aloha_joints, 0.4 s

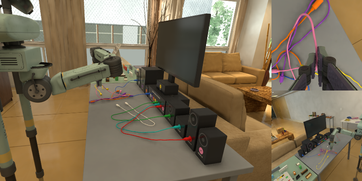R joints -7 102 -82 101 98 -90 54, 504 451 121, 7 11 -99, -81 58 0, 3. Torso joints 586. Base. Camera 479 -804 487, 23 92 -32, 97 -23 4
[-0.115, 1.786, -1.438, 1.762, 1.704, -1.577, 0.946, 0.02, 0.586, 0.000, 0.000, 0.000]

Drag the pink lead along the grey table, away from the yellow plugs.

[-0.076, 1.916, -1.292, 1.731, 1.747, -1.625, 0.958, 0.00, 0.586, 0.000, 0.000, 0.000]
